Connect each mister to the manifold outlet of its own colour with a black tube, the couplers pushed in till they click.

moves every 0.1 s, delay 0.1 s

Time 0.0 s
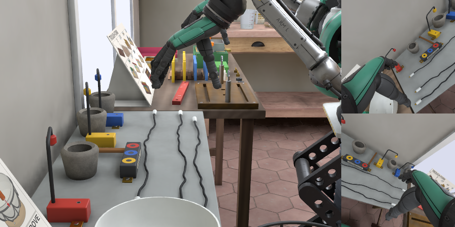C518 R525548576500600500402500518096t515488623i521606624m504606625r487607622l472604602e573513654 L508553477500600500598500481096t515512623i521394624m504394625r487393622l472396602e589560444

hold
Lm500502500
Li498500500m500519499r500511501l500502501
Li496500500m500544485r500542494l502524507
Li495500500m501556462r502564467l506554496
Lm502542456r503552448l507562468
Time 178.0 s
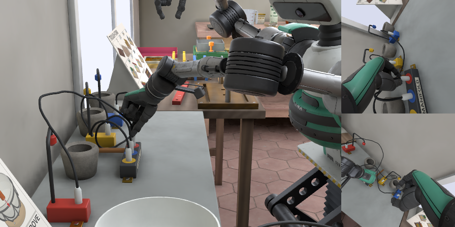C518 R499529570499600500401500483015t515525624i516568626m506544574r490541566l479539560e547538632 L476603540461591485537501407000t513458624i517441626m507456567r490459560l479460554e536540449

L500495500t502492498i500511497m500500501r499500500
Lr500500501l500500501
hold
Lt501491497m499500502r500500502l501501502
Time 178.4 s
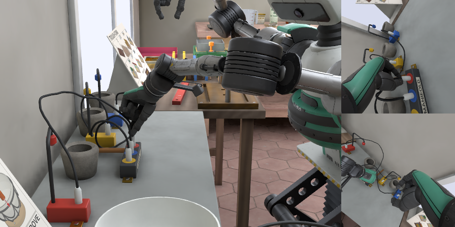C518 R499529570500600500401500483015t515525624i516568626m506544574r490541566l479539560e547538632 L476602540462591485537500407000t515459625i516442626m507456568r490459560l478460554e536540449

hold
hold
hold
Lm500500499r500500499l500499499
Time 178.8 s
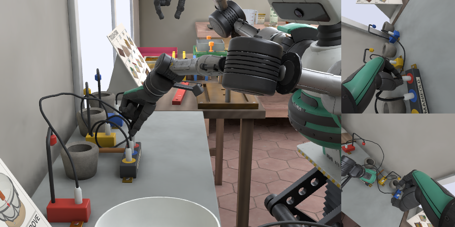C518 R499529570500600500401500483015t515525624i516568626m506544574r490541566l479539560e547538632 L476602540462591485537500407000t515459625i516443626m506456570r490459562l479460556e536540449

hold
Lt500495498i501506498l500499500
Lt500505499i500498499m500500502r500500502l500500502
Lt500513499i499491499m500501504
Lt500515499i499490499
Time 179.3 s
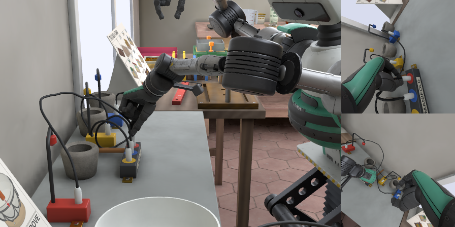C518 R499529570500600500401500483015t515525624i516568626m506544574r490541566l479539560e547538632 L476602540462591485537500407000t515461625i516442626m506456570r490459562l478460556e536540449

Li499490500m500500503r500500502l500500502
Lt500505500i500495500r500500502
Li500499500
L501500500r500501501l501501501
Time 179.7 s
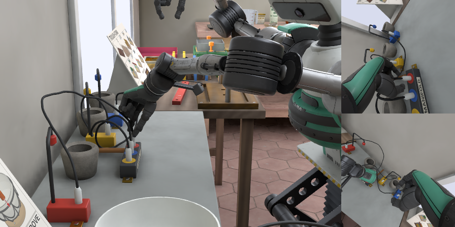C518 R499529570500600500401500483015t515525624i516568626m506544574r490541566l479539560e547538632 L476601540462591485537500407016t515474624i515432625m506456574r490459565l478460559e536540449

L508494503r500501501
L517487507e504487500
L528477510e507480500
L535470511e508478500
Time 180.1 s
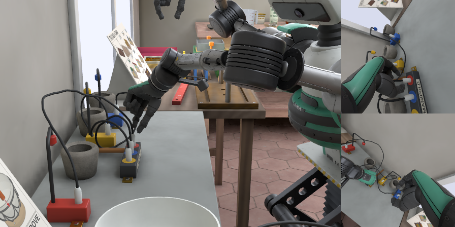C518 R499529570500600500401500483015t515525624i516568626m506544574r490541566l479539560e547538632 L482597543461591485537500407015t515474624i515432625m506456574r490460566l479461559e537535449

L536464507e510478496
L534461502e512477494
L533459498e514477491
L533458497e515478490
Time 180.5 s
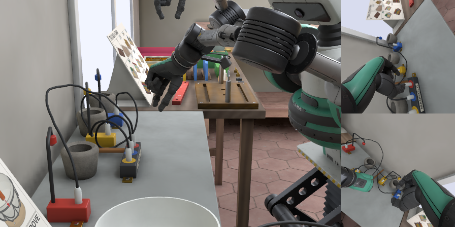C518 R499529570500600500401500483015t515525624i516568626m506544574r490541566l479539560e547538632 L495583544461591484537500407015t515474624i515432625m506456574r490460566l479461559e540528447

L528465497
L521474498
L511485499
hold
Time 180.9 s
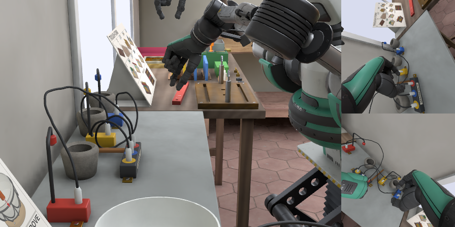C518 R499529570499600500401500483015t515525624i516568626m506544574r490541566l479539560e547538632 L506570543461591484537500407015t515474624i515432625m506456574r490460566l479461559e546520444

L500499500
hold
hold
hold
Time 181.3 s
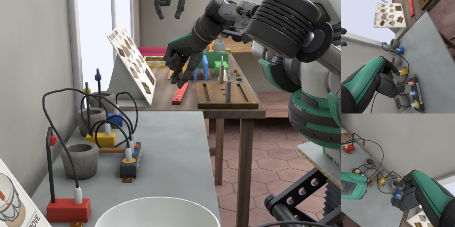C518 R499529570500600500401500483015t515525624i516568626m506544574r490541566l479539560e547538632 L506569543461591484537499407015t515474624i515432625m506456574r490460566l479461559e546520444

hold
hold
hold
hold
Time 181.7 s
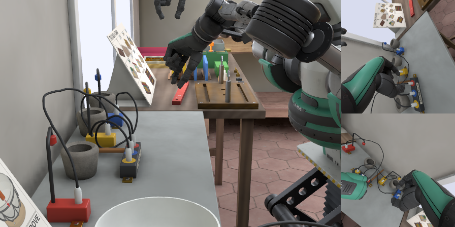C518 R499529570500600500401500483015t515525624i516568626m506544574r490541566l479539560e547538632 L506569543462591484537499407015t515474624i515432625m506456574r490460566l479461559e546520444

hold
hold
hold
hold
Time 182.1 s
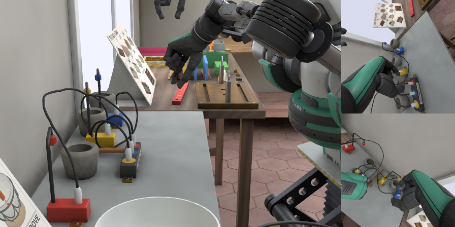C518 R499529570499600500401500483015t515525624i516568626m506544574r490541566l479539560e547538632 L506569543462591484537499407015t515474624i515432625m506456574r490460566l479461559e546520444

done
